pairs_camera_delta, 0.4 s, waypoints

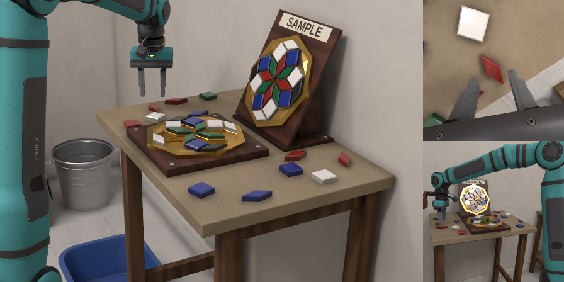R -160 -134 1627, -2 92 40, -100 -1 -3, 43. Camera 579, 1 -92 -40

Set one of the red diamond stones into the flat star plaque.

position x=+1 y=+22 z=+10 grip=-12
